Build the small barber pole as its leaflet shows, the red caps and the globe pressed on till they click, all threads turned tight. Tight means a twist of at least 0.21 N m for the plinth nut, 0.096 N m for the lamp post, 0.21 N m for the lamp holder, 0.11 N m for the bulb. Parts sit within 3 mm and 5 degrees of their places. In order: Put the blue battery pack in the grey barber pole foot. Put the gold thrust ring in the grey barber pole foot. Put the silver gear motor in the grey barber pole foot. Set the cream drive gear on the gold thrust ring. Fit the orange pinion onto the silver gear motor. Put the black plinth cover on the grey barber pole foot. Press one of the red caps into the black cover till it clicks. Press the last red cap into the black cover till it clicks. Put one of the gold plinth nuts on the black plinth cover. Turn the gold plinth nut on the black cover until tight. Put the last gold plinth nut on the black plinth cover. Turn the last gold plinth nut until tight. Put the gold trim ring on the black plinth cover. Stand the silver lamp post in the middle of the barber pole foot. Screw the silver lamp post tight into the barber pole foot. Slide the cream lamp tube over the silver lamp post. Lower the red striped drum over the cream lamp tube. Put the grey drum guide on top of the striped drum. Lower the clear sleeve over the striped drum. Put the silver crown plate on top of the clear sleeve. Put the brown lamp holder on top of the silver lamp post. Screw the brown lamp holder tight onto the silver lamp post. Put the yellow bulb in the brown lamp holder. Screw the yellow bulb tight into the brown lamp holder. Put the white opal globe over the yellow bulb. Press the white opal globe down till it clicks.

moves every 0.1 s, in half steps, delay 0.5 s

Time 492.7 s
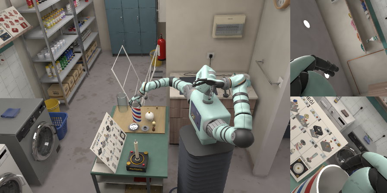C535 R460789628500600501400500501073t512493604i518579607m503578606e539760674 L557658479429521433568544442081t513510603i518411604m503410605e595691431

R505454399498486500500e433488439
R503452399498484500500
R503452401498484500500
R505454401498486500500
R505454401500486500500e450476423
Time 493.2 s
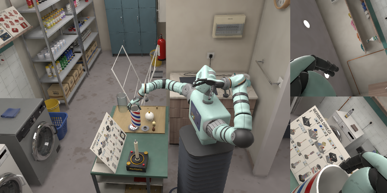C535 R460777601500600501401500488072t512493604i518579607m503578606e520758663 L557658479429521433568544442081t513510603i518411604m503410605e595691431

R503452401498486500500e455474416
R503452401498486500500e461468416
R505470409498486500500e471482422
R505492421498486502500e482502434
R505508446498488502500e491518451
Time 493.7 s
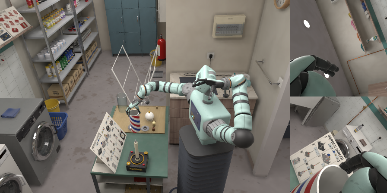C535 R461765573500600501403501474072t512494605i518579607m503578606e503751644 L557658479429521433568544442081t513510603i518411604m503410605e595691431

R503522477498492500500e500530480
R503522497498496500500e502522500
hold
hold
hold
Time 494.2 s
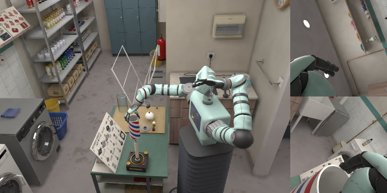C535 R461757547500600501408501461072t512494605i518579607m503578606e493745622 L557658479429521433568544442081t513510603i518411604m503410605e595691431

hold
hold
hold
R505496505t501516503i499492501
hold
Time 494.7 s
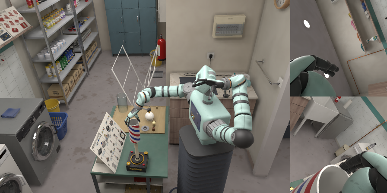C535 R461761544500600500409500458072t512494605i518579607m503578606e493749620 L557658479429521433568544442081t513510603i518411604m503410605e595691431

R503498505
hold
hold
R502508502
R504520501
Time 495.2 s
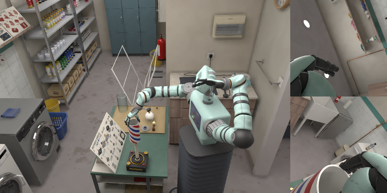C535 R462761544500600500409500458072t512494605i518579607m503578606e493749620 L557659479429521433568544442081t513510603i518411604m503410605e595691431

R504526501
R502524502t499517503m501488499
R503514503
hold
R502496502
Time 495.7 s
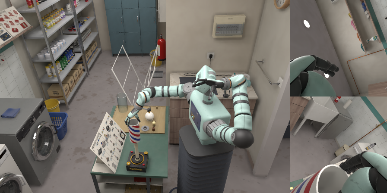C535 R462762544500600500409500458073t513493604i517579607m503578606e493750621 L557658479429521433568544442081t513510603i518411604m503410605e595691431

hold
hold
R502500502
R500504500t498516503
R500506500
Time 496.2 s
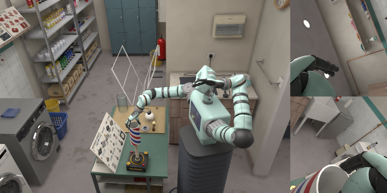C535 R462768544500600500409500458072t513493604i517579607m503578606e494754621 L557658479429521433568544442081t513510603i518411604m503410605e595691431

R502506502498500502500
R502506502
R503504503500500500500
hold
hold
hold
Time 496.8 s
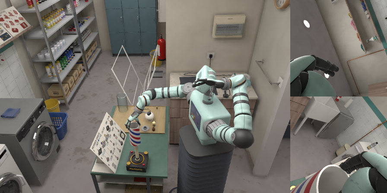C535 R461769544500600500409500458073t512493604i517579607m503578606e494755621 L557658479429521433568544442081t513510603i518411604m503410605e595691431

R502508500
R502524502
R500550502e511540504
R500574502e517556502
R503588503e524564505
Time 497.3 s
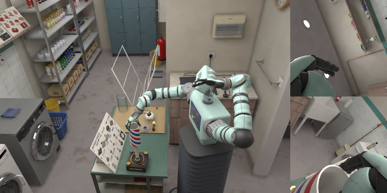C535 R461771544500600500409500458073t512493604i517578607m503578606e495756622 L557658479429521433568544442081t513510603i518411604m503410605e595691431

R503592503500500500500e526564505
R502590502
R502584502
R502560502
R503536503
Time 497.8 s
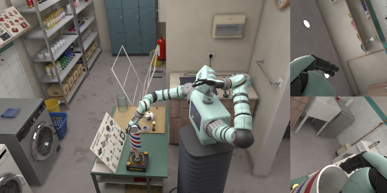C535 R461782544500600500409500458073t512493604i517578607m503578606e497764622 L557658479429521433568544442081t513510603i518411604m503410605e595691431

R502514502
hold
R502496502
Rt501517503
hold
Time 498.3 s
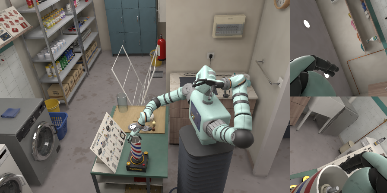C535 R461805544500600500409500458073t512493604i517578607m503578606e503779623 L557658479429521433568544442081t513510603i518411604m503410605e595691431

R503500503
R503504503
R502506502
R502508502
R502508502
R502508502
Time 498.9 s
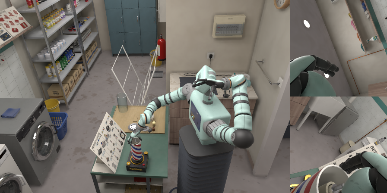C535 R461808544500600500409500458072t513494604i517578607m503578606e504780624 L557658479429521433568544442081t513510603i518411604m503410605e595691431

R502508502
R502506502t499515503
R502506502
R500508502
R500508502
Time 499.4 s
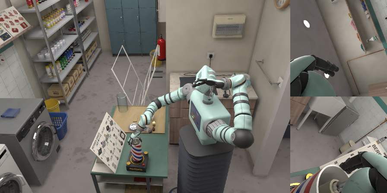C535 R461811544500600500409500458072t513494605i517578607m503577606e505781624 L557658479429521433568544442081t513510603i518411604m503410605e595691431

R502506502
R502506502
R502504502
R502502502
hold
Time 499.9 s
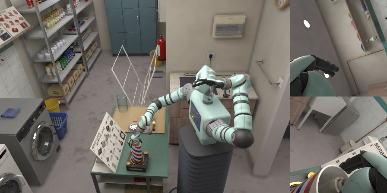C535 R461814544500600500409500458073t513492604i517578607m503577606e506782624 L557658479429521433568544442081t513510603i518411604m503410605e595691431

R500496502
hold
R500498502
hold
Rt498516503
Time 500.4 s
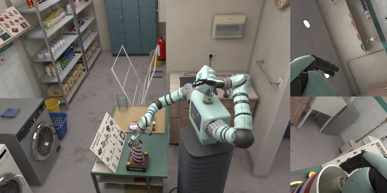C535 R462815544500600500409500458073t513493604i517578607m503577606e506783624 L557658479429521433568544442081t513510603i518411604m503410605e595691431

hold
Rt498514503i499494501m501490500
Rt500505501i500497500m501496500
Rt501500500i500501500m500501500
Rt501499500
Rt501498500i500502500m500502500
Rt500498499i500502500m500502500
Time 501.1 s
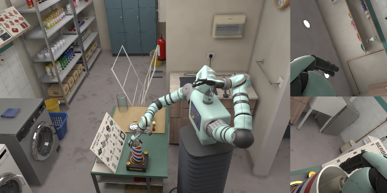C535 R461815544500600500409500458073t512493604i517578607m503577606e506783624 L557658479429521433568544442081t513510603i518411604m503410605e595691431

Rt500496498i500504499m500505500
Rt500495498i500507498m500511499
Rt500497499i500507498
Rt500500501
Rt500502501
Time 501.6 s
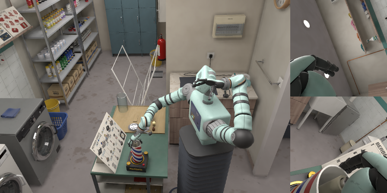C535 R461815544500600500409500458077t513491604i518581607m503579606e506783624 L557658479429521433568544442081t513510603i518411604m503410605e595691431

hold
hold
Ri500501500
hold
R502488502
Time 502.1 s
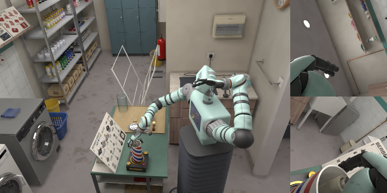C535 R461815544500600500409500458081t513486602i518588604m503590605e506783624 L557658479429521433568544442081t513510603i518411604m503410605e595691431

R502474502
R500456502
R501440504
R512436528
R525440558
R535466578
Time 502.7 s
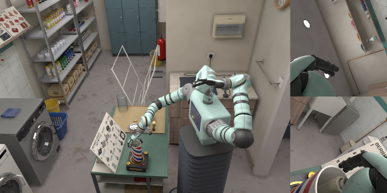C535 R462814544500600500409500458081t513489603i518589604m503590605e506783624 L557658479429521433568544442081t513510603i518411604m503410605e595691431

R538498590
R535526585
R529544567502500498500
R520542547
R512528528
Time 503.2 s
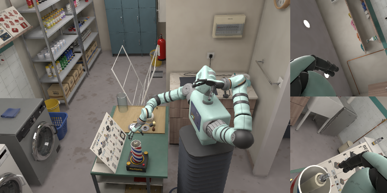C535 R465799552499600500409499458081t513489603i518589604m503591605e504777630 L556659478429521433568544442081t513510603i518411604m503410605e595691431

R507512513
hold
hold
hold
hold
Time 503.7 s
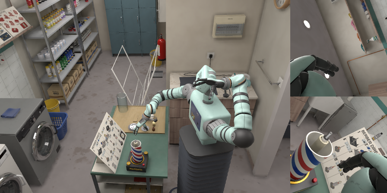C535 R472807570500600500409500458081t513489603i518589604m503591605e516779648 L557658480429521433568544442081t513510603i518411604m503410605e595691431

hold
B501498500
B505488501
B512474501
B517462501
B520457502
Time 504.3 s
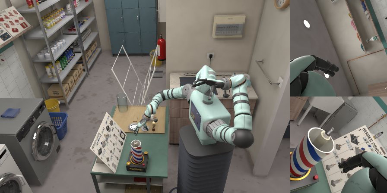C535 R473809571500600500409501458081t513489603i518589604m503591605e518779650 L557658479429521433568544442081t513510603i518411604m503410605e595691431

B520457502
B516464502
B510476501
hold
hold
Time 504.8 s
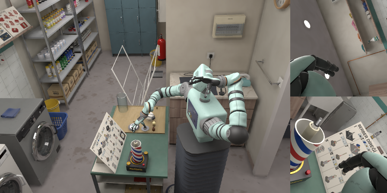C535 R466808581500600501409500457081t513489603i518589604m503591605e512779659 L551659488429521432568545442081t513510603i518411604m503410605e589690441

hold
hold
hold
hold
hold
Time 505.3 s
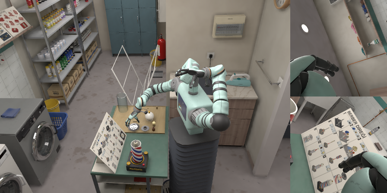C535 R455809595501600500410501457081t513489603i518589604m503591605e500779672 L540658505430521432569544442081t513510603i518411604m503410605e581692454

hold
hold
hold
R511502502t500504501i500496501m500496500
R510516520t500509501i500490501m500490500
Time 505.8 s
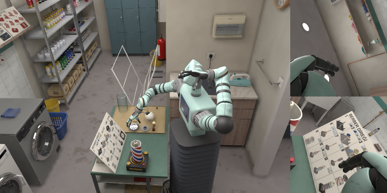C535 R457809594500600500410501457081t513489603i518589604m503591605e501779673 L541658503430521432569544442081t513510603i518411604m503410605e580690455

R515534542t500511501i500488500m500488500
R521550559t500511500i500491499m500487500
R527560570t500513500i500492499m500487500
R532564573t500505500i500499500m500498500
R534566573t500511500i500493500m500497500
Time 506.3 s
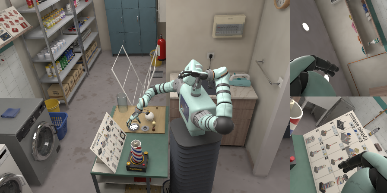C535 R458810594500600501410501457081t513490603i518586605m503589605e502779673 L542659501430521432569545443081t513510603i518411604m503410605e580691454

R534566573t500504500i500496500m500497500
R532568573t500507500i500494500m500496500
R532568573t500499500i500499500m500498500
R530568573500502502500t500499500m500499500
R530566573m500499500
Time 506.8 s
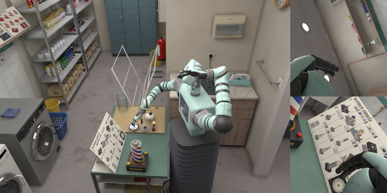C535 R464825611500600500410500457055t513506604i518574605m503573605e517781686 L541658503430521432569544443081t513510603i518411604m503410605e580691454

R528562568
R524556558
R516542536
R510528516
R503512504
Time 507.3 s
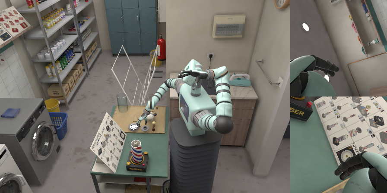C535 R473845631500600500409500458047t513510604i518569605m503570605e536778696 L542658502430521432569544443081t513510603i518411604m503410605e580691454

R500502500
hold
hold
hold
hold
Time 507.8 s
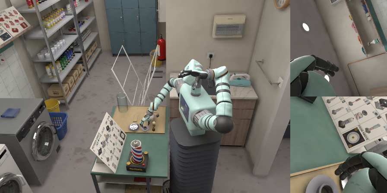C535 R478857643499600500409500458047t513509604i518569605m503570605e544777698 L542658503430521432569544443081t513510603i518411604m503410605e580691454

R498496498
R495498497
R496498499
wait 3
R498504502
R499510504
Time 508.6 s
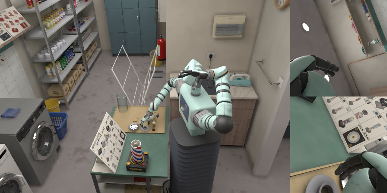C535 R477857642499600500409500458047t513509604i518569605m503570605e544778698 L542658503430521432569544443081t513510603i518411604m503410605e580691454

R498518502
R498524502500500498500
R498522502
R500516500
hold
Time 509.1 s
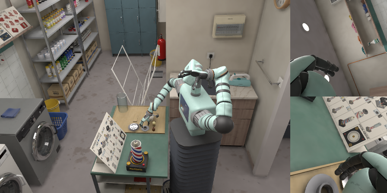C535 R477858643500600500409500458047t513509604i518569605m503570605e544778698 L542658502430521432569544443081t513510603i518411604m503410605e580691454

R500500500
hold
hold
Rt500503500i500497500m500497500
Rt500505500i500495500m500495500
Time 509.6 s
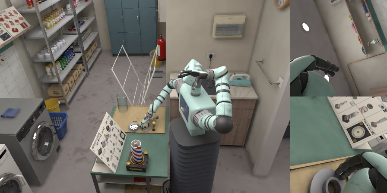C535 R477864644500600500409500458047t513509604i518569605m503570605e543781696 L542658503430521432569544443081t513510603i518411604m503410605e580691454

Rt500505500
Rt500505500i500495500m500495500
Rt500504500i500495500m500495500
Rt500504500m500495500
Rt500503500i500496500m500495500
Rt500504500i500496500m500495500
Rt500499500i500496500m500501500
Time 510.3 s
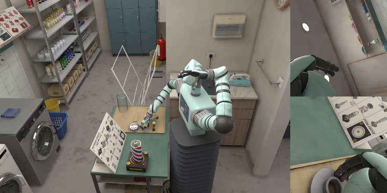C535 R477864644500600500409500458039t513514604i517565605m504565605e543781696 L542658502430521432569544443081t513510603i518411604m503410605e580691454

Rt500504499i500498499m500499499
Rt500512498i500495499m500497499
Rt501518496i500492498m500494498
R500496498t501513498i500493499m500495499
R499486496t501513497i500492498m500494498
R498472490
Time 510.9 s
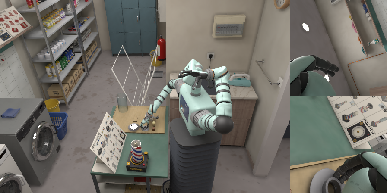C535 R477864644500600500409500458031t513516605i518559605m503560606e543781696 L542658502430521432569544443081t513510603i518411604m503410605e580691454

R495456468
R493442446
R490432431t501514497i499492498
R488426423t501516497i499491498m500493499
R488424421t501518495i499489497m501493498
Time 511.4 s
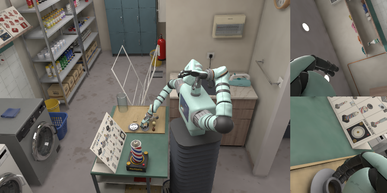C535 R476863643500600500409500458029t513518604i518559605m503560605e543781696 L542658503430521432569544443081t513510603i518411604m503410605e580691454

R488424423t502519495
R488426423e445516471
R489426420e437516462
R489426420
R488428421
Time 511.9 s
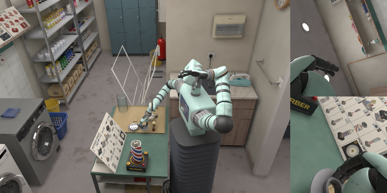C535 R474847629500600500409500458028t513518604i518559605m503560605e539782695 L542658503430521432569544443081t513510603i518411604m503410605e580691454

R487430417
R488432415
R488436415
R488438413
R487440411
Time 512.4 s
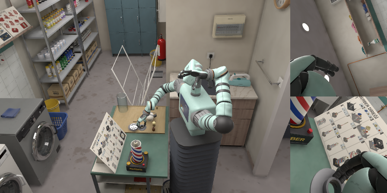C535 R471827607500600500409500458028t513519604i518559605m504560605e523787685 L542658502430521432569544443081t513510603i518411604m503410605e580691454

R487440411
R489442410498498500500
R489444408
R489446408
R490450412
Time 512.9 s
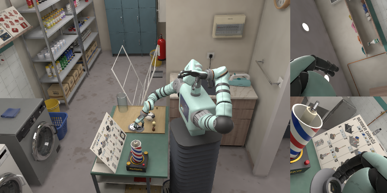C535 R468810584500600501409501458028t513519604i518559605m504560605e502789663 L542658502430521432569544443081t513510603i518411604m503410605e580691454

R491472420
R492498434
R495514464
R498522492
R501514504
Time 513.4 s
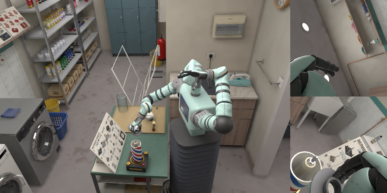C535 R464795558501600500410501457028t513519604i518559605m504560605e487781637 L541658502430521432569544443081t513510603i518411604m503410605e580691454

R501504506
hold
hold
hold
hold
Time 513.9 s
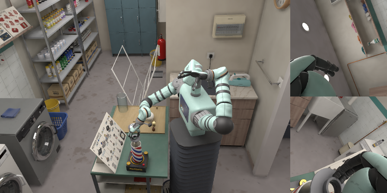C535 R462795543501600500410501457028t513519604i518559605m504560605e485778623 L541659501430521432569544443081t513510603i518411604m503410605e580691454

R503496504
R503496505
hold
hold
R503496504
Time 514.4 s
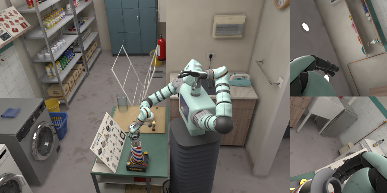C535 R462796544500600500410500457028t513519604i518559605m504560605e486779624 L542659502430521432569544443081t513510603i518411604m503410605e580691454

hold
R501498504
R501504504
R503506504
R503506504
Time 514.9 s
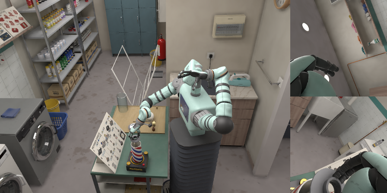C535 R462796544500600500410500457028t513519604i518559605m504560605e486779624 L542659502430521432569544443081t513510603i518411604m503410605e580691454

R501508504
R501508504
R503508504
R502508502
R502508502
R502508502
